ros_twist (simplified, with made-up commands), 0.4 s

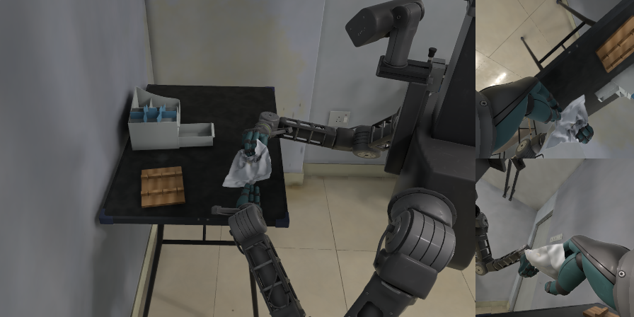R 494 -134 905, -20 89 -41, 27 46 85, 40, tips 15 19 125, 23 74 125, 6 74 125, -10 40 66. L 466 14 910, 26 -95 16, -5 15 99, 0, tips 16 -43 125, 22 -54 127, 4 -44 123, -12 -47 122. Base. Camera 175 897 1737, 27 -74 -61, -94 -35 2

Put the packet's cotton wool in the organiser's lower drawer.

right_twist: {linear: {x: -0.003, y: 0.007, z: 0.028}, angular: {x: 0.28, y: 0.04, z: -0.01}}
right_gripper: {position: 0.040}
right_thumb: {thumb_x: 0.000, thumb_y: 0.000, thumb_z: 0.000}
right_index: {index_x: 0.000, index_y: 0.000, index_z: 0.000}
right_middle: {middle_x: 0.000, middle_y: 0.000, middle_z: 0.000}
right_ring: {ring_x: 0.000, ring_y: 0.000, ring_z: 0.000}
left_twist: {linear: {x: 0.002, y: -0.005, z: -0.008}, angular: {x: -0.31, y: -0.07, z: 0.00}}
left_gripper: {position: 0.000}
left_thumb: {thumb_x: 0.000, thumb_y: 0.000, thumb_z: 0.000}
left_index: {index_x: 0.000, index_y: 0.000, index_z: 0.000}
left_middle: {middle_x: 0.000, middle_y: 0.000, middle_z: 0.000}
left_ring: {ring_x: 0.000, ring_y: 0.000, ring_z: 0.000}
cmd_vel: {linear: {x: 0.000, y: 0.000}, angular: {z: 0.000}}
